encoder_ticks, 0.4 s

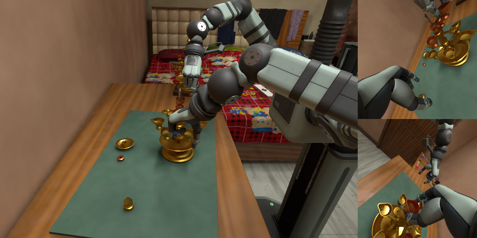R joints 145 21 56 100 22 -40 -59, 444 22 261, -1 0 -100, 23 97 -1, 17, tips 13 18 104, 12 58 106, 6 38 52, -8 35 47. L joints 140 58 63 112 60 -16 -63, 482 222 213, 0 0 -100, -83 56 0, 31, tips 12 -9 104, 12 -69 105, 5 -36 62, -8 -34 55. Torso joints 618. Base. Camera 508 693 547, -2 -87 -50, -100 1 2
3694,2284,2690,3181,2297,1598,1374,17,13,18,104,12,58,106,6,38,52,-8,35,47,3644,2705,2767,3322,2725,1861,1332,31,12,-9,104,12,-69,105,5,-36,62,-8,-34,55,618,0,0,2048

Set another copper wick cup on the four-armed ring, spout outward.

3684,2280,2692,3195,2291,1624,1382,2,13,28,102,13,49,104,6,38,52,-8,36,47,3645,2706,2767,3323,2725,1861,1332,32,12,-9,104,12,-68,105,5,-37,62,-8,-34,55,618,0,0,2048
